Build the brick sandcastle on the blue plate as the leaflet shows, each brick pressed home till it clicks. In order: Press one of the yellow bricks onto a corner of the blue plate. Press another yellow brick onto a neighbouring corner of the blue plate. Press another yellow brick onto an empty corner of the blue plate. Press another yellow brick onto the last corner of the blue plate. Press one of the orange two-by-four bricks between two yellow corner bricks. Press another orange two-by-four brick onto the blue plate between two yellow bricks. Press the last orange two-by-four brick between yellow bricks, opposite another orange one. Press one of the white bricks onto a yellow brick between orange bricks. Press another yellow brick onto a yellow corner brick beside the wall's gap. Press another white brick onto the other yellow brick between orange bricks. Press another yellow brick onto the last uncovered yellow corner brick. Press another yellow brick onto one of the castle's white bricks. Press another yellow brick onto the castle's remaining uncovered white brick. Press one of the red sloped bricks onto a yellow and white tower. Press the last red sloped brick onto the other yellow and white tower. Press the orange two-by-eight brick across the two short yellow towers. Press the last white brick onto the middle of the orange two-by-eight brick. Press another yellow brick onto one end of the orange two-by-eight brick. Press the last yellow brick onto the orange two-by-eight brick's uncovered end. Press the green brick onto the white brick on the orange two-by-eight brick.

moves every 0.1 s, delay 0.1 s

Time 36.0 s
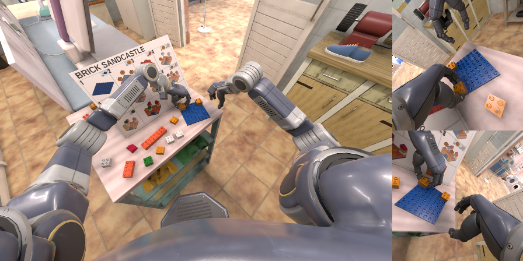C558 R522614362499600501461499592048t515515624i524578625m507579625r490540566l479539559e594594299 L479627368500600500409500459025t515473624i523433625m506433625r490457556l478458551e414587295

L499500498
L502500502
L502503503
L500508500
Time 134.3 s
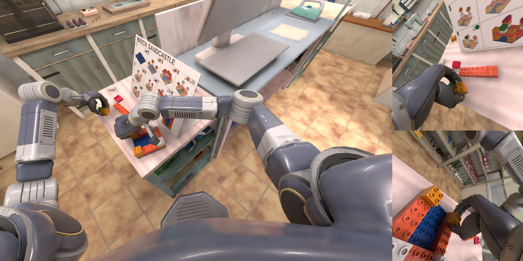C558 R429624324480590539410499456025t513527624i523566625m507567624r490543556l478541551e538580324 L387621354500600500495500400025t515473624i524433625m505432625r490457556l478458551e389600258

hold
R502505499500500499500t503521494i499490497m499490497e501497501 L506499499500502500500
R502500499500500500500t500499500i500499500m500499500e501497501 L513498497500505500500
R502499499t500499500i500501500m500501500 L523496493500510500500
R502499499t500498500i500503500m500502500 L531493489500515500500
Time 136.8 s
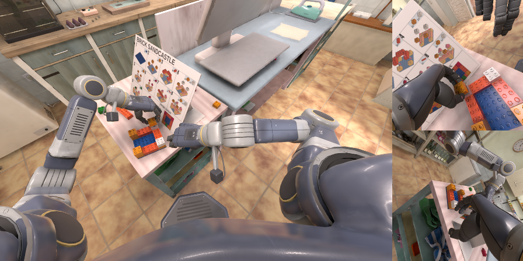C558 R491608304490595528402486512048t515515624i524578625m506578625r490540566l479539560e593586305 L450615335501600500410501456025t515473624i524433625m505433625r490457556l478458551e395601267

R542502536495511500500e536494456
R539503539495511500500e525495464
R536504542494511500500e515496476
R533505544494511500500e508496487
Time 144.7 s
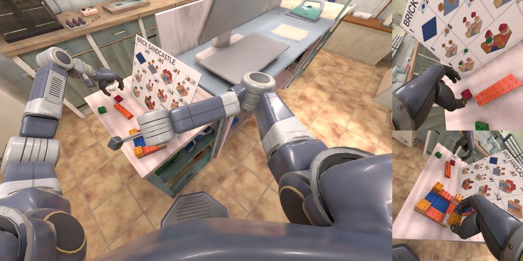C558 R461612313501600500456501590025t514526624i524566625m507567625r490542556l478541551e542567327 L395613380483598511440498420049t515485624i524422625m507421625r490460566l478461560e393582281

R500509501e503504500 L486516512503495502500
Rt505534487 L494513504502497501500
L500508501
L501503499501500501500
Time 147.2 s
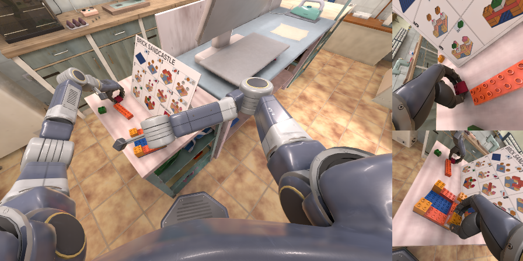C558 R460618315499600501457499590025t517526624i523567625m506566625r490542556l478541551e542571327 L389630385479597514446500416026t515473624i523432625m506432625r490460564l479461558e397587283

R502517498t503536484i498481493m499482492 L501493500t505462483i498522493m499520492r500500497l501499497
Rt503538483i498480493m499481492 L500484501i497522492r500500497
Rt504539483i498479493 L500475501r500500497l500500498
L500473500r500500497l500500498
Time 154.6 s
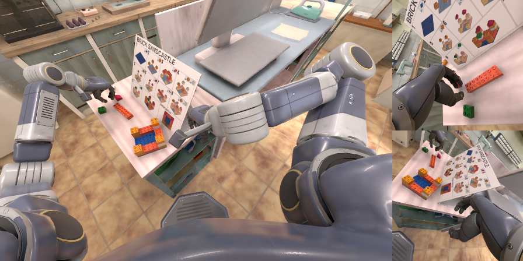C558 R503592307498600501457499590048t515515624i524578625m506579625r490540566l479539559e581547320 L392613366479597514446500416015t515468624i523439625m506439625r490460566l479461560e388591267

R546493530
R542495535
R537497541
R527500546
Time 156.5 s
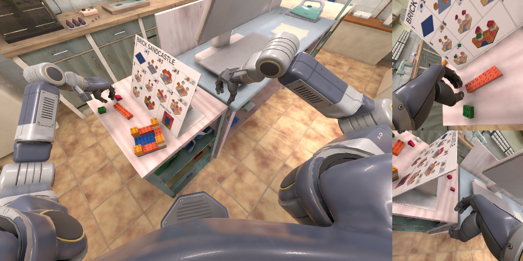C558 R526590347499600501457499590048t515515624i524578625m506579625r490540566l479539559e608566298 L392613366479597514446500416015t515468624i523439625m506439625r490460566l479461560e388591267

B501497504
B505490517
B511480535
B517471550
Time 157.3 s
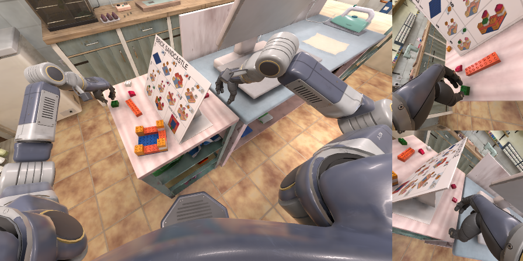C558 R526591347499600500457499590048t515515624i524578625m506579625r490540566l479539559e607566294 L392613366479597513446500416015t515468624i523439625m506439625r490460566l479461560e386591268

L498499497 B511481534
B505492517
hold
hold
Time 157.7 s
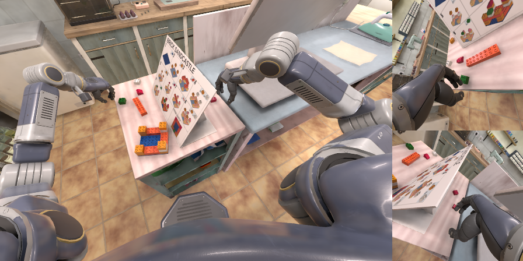C558 R526590346499600500457499590048t515515624i524578625m506579625r490540566l479539559e607566297 L392613365479597513446500416015t515468624i523439625m506439625r490460566l479461560e387591266

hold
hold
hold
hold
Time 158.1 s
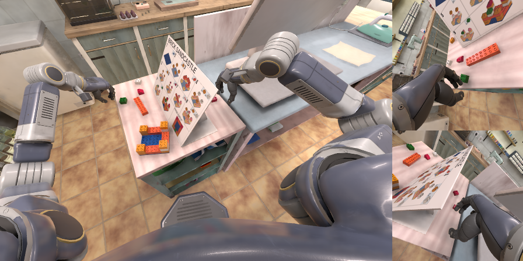C558 R526590347499600501457499590048t515515624i524578625m506579625r490540566l479539559e608566298 L392613366479597514446500416015t515468624i523439625m506439625r490460566l479461560e388592267

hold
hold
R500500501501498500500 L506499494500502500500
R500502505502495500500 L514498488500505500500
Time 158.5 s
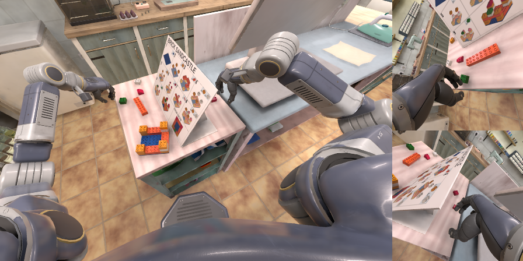C558 R526590347499600501457499590048t515515624i524578625m506579625r490540566l479539559e608566298 L393613366479597514446500416015t515468624i523439625m506439625r490460566l479461560e388591267

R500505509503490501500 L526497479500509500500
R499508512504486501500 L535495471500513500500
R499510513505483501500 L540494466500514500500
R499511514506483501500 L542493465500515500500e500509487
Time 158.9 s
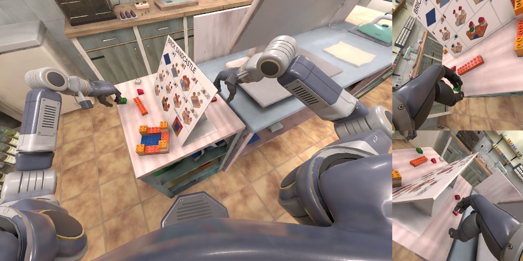C558 R525593352498600505442494582048t515515624i524578625m506579625r490540566l479539559e608571296 L405612356481597517433500425015t515468624i523439625m506439625r490460566l479461560e388596263

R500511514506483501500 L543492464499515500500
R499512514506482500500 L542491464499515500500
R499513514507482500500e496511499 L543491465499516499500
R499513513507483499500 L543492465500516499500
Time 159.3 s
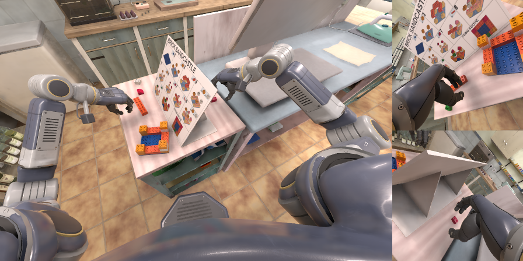C558 R524598359494599513423488563048t515515624i524578625m506579625r490540566l479539559e607578294 L423608341485597521418500442015t515468624i523439625m506439625r490460566l479461560e388600258

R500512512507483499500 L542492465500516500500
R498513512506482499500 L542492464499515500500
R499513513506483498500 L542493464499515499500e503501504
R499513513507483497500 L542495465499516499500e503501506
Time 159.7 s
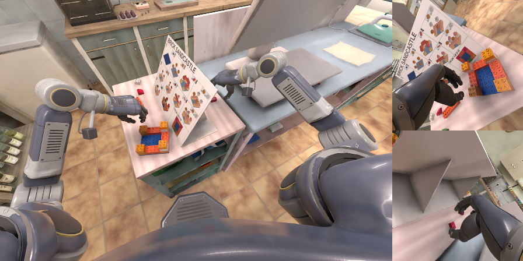C558 R524604365491598520409484539048t515515624i524578625m506579625r490540566l479539559e605583295 L442605327490597523407500463015t515468624i523439625m506439625r490460566l479461560e390602257

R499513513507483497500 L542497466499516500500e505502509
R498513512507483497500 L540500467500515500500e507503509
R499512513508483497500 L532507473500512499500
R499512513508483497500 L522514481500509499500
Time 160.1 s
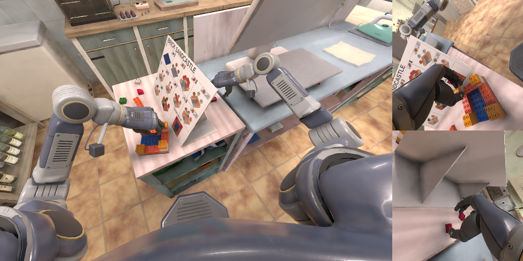C558 R523610371489596527402485513048t515515624i524578625m506579625r490540566l479539559e601585298 L460604313496597525401500485015t515468624i523439625m506439625r490460566l479461560e392603260

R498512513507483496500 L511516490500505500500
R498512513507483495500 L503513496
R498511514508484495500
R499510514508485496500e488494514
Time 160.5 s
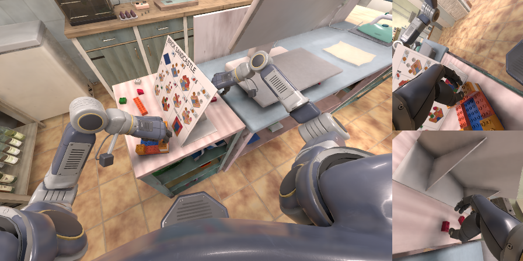C558 R522615378487593535401491487048t515515624i524578625m506579625r490540566l479539559e596586303 L464610309497597525400500491015t515468624i523439625m506439625r490460566l479461560e395608257

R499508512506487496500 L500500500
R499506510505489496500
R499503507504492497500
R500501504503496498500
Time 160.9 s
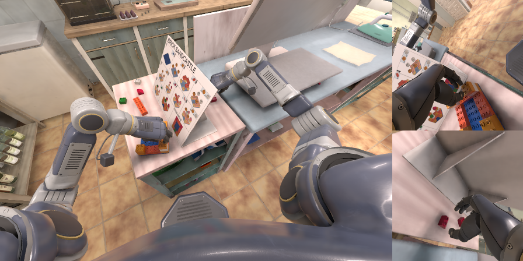C558 R522619383485591540405498468048t515515624i524578625m506579625r490540566l479539559e591584308 L464611309498597525400500491015t515468624i523439625m506439625r490460566l479461560e396608257

R500500501
hold
R500500499500500500500
hold
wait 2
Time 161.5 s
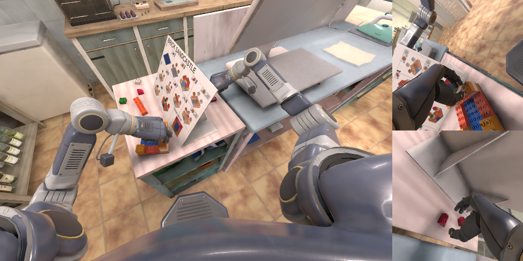C558 R522619384485590541406500466048t515515624i524578625m506579625r490540566l479539559e589584310 L464611309498597525400500491015t515468624i523439625m506439625r490460566l479461560e396608257

R500508499 L499493499500498500500t500509500i500491500m500491500
R501517499t500503500i500498500m500497500 L500486499500495500500t500517500i500483500m500483500
R501521499t501506500i500497500m500498500 L501475499500491500500
R501519499t500503500i500497500m500498500 L501466499500488500500
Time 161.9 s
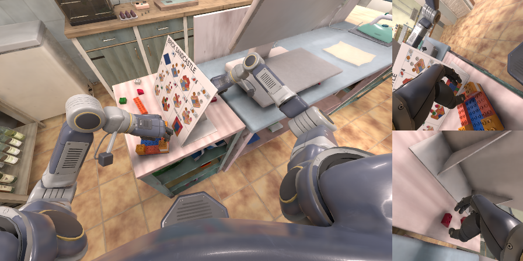C558 R522624384485590541406500466046t515516624i524577625m506577625r490540566l479539559e589586309 L464607309496597525401500485037t515479624i523427626m506427625r490460566l479461560e395607259

R500514499t500509500i500490500m500491500 L500465498500487500500
R500508499t500510500i500488500m500489500 L500470499500489500500
R500503499t500510500i500488500m500489500 L500480499500493500500e495480515
Rt500503500i500499499m500497500 L500488499500496500500
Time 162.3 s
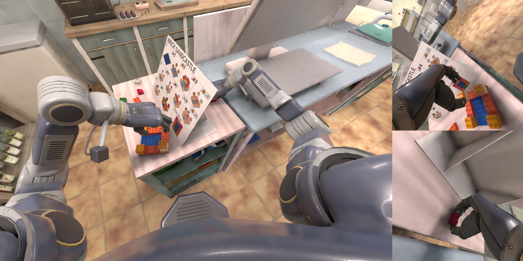C558 R522630384485590541406500466029t515525624i524568626m506569625r490540566l479539559e588589308 L464593309492597524405500469048t514485624i523422625m506422625r490460566l479461560e392596269

Rt501514496i499492497m500495498r500500499l500500499 L500494499500498500500
Rt503530489i498486495m500489495r500500497l500500497
Rt504534486i498482494m500486493l501500497
R500498499t505536485i497481494m499484493r500500497
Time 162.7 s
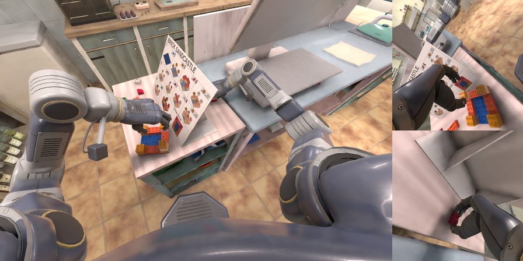C558 R522630384485590541406500466026t515527624i524567625m506568625r490540564l478539557e588589308 L464591309491597523406500466048t514485624i523422625m506422625r490460566l479461560e391593272

R500492499t505536484i497479493m499482492r500500497l501501498e501493503
R500483497t504533486i497481494m499484493l501501498
R502473487t503525490i499484495m500488495r500500497l500500498
R504467474t503525491i499485495r500500497l500500498
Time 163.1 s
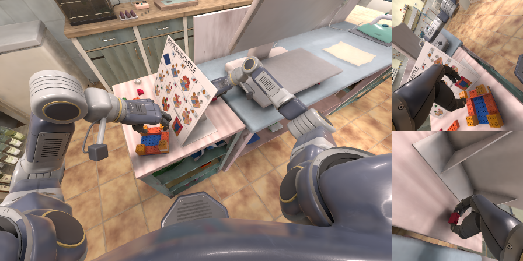C558 R522625383485590541406500466025t515527624i523568625m506568625r490540561l479540555e589587308 L464591309491597523406500466048t514485624i523422625m506422625r490460566l479461560e391593271

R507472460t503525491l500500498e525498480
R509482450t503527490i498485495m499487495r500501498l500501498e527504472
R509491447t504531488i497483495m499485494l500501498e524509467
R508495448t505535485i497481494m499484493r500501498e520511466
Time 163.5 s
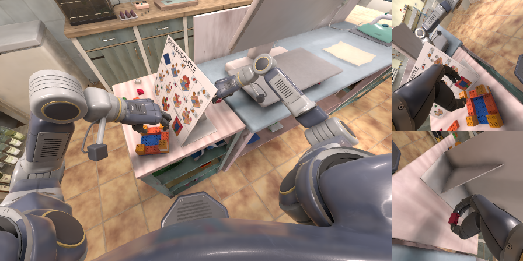C558 R526615366485590542406500466026t515527624i524567625m506568625r491540558l479541552e599586299 L464591309491597523406500466048t514485624i523422625m506422625r490460566l479461560e391593272

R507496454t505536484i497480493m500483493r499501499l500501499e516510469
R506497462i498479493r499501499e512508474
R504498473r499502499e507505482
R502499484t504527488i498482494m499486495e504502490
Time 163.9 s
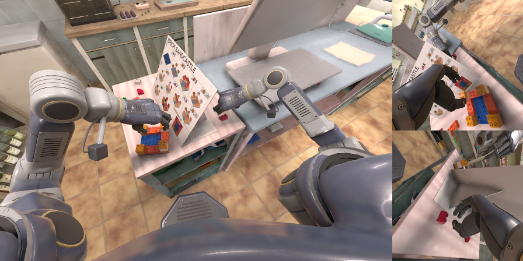C558 R529613348485590542406500466000t517548616i522556622m506556620r490541557l478542551e607591286 L464591309491597523406500466048t514485624i523422625m506422625r490460566l479461560e391593272

R501499493t502511496i498489497m499494499
Rt498482509i501506503m500508506r500498510l501497509
Rt498482508r500498506l501498505
Ri501505502l500499504
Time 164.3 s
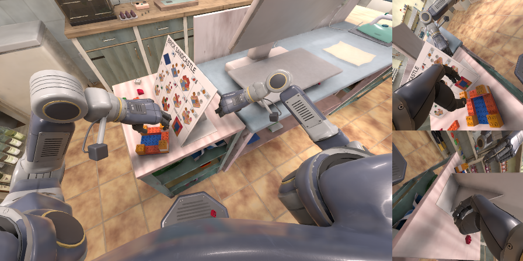C558 R529613345485590541406500466000t516544621i523558624m506556623r490541561l479540555e608591283 L464591309491597523406500466048t514485624i523422625m506422625r490460566l479461560e391593272

Rr500500502l500500502
Rr500499503l500499503
Rr500500502
Rr500500502
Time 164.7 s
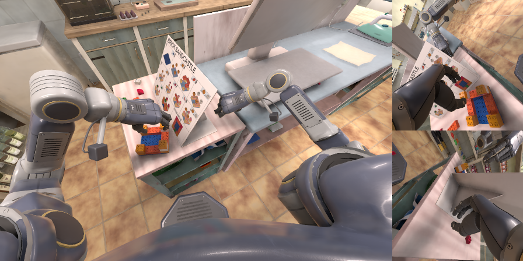C558 R529613345485590541406500466014t515533624i524561626m506561625r490540565l478539559e608591283 L464591309491597523406500466048t514485624i523422625m506422625r490460566l479461560e391593272

hold
hold
hold
B496500500
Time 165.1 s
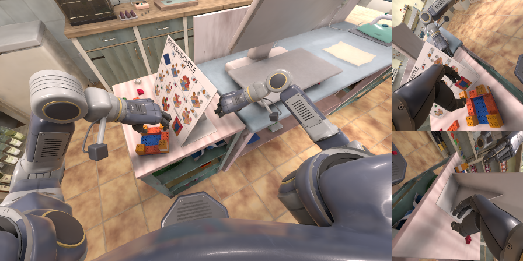C558 R529613345485590541406500466014t515532624i524561626m506561625r490540566l478539559e608591283 L464591309491597523406500466048t514485624i523422625m506422625r490460566l479461560e391593272

B486501500
B474501500
B462501500
B452502500
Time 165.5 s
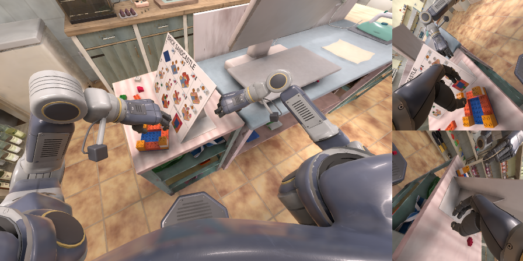C558 R529614344485590541406500466014t515532624i524561626m506561625r490540566l478539559e608591283 L464591308492597523406500466048t514485624i523422625m506422625r490460566l479461560e391593272

B444502499
B439502499
B437502500
B437503500
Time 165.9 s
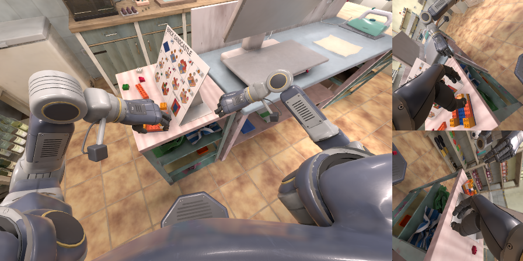C558 R529613345485590541406500466014t515532624i524561626m506561625r490540566l478539559e608591286 L464591309491597523406500466048t514485624i523422625m506422625r490460566l479461560e391593275

B439503500
B444502500
B451502500
B461501500
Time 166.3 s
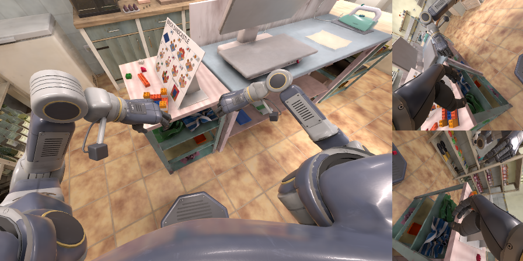C557 R529613346485590541406500466014t515532624i524561626m506561625r490540566l478539559e608591286 L464591310491597524406500466048t514485624i523422625m506422625r490460566l479461560e391593275

B472501500
B484501500
hold
hold
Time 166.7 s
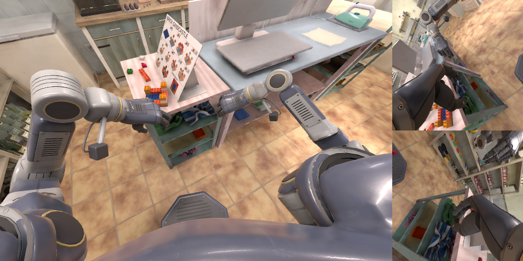C557 R529613346485590541406500466014t515532624i524561626m506561625r490540566l478539559e608591284 L464591310491597524406500466048t514485624i523422625m506422625r490460566l479461560e391593273

hold
hold
hold
hold
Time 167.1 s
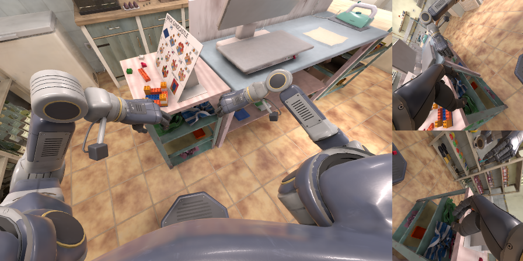C558 R529613345485590541406500466014t515532624i524561626m506561625r490540566l478539559e608591282 L464591309491597523406500466048t514485624i523422625m506422625r490460566l479461560e391593271

hold
hold
hold
L500499500
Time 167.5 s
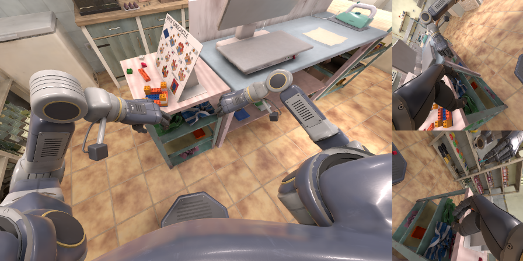C558 R529613345485590541406500466014t515532624i524561626m506561625r490540566l478539559e608591283 L464591309491597523406500466048t514485624i523422625m506422625r490460566l479461560e391593272

L501498502501500499500
L501496506502500497500e507509501
L502495511502500495500e513515502
L502495516502500493500e516518502
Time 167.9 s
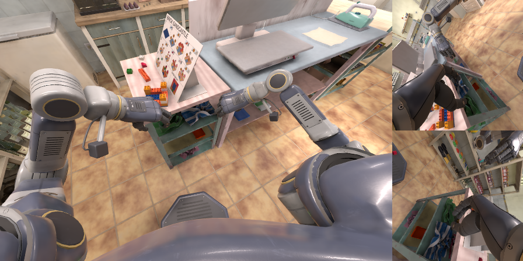C558 R529613345485590541406500466014t515532624i524561626m506561625r490540566l478539559e608591283 L465590312494597525406503466048t514485624i523422625m506422625r490460566l479461560e392594272

L501496520502500492500e519521502
L499498523502500491500e523525500
L498502525501499490500e528527498
L496509526500498489500e532529495
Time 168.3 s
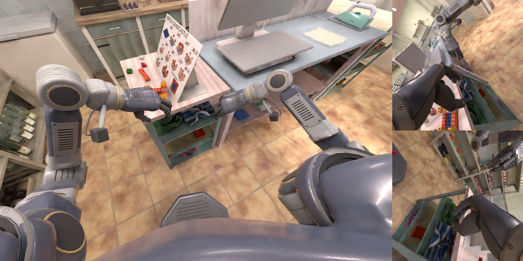C558 R529613345485590541406500466014t515532624i524561626m506561625r490540566l478539559e608591283 L465589321507596527407516467048t514485624i523422625m506422625r490460566l479461560e401603273

L494518525499498489500e535531491
L493529524497498490500e537530487
L492542520494498491500e539528483
L492555513491498492500e540527478
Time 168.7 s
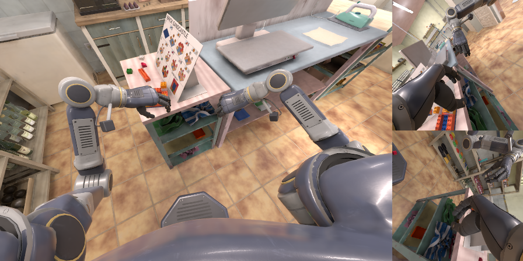C558 R529613345485590541406500466014t515532624i524561626m506561625r490540566l478539559e608591283 L463599332521595524412529463048t514485624i523422625m506422625r490460566l479461560e415616269

L494568503489498493500e539525472
L496580492487499495500e537522467
L498589478485500497500e534518463
L500594463483502498500e530514460
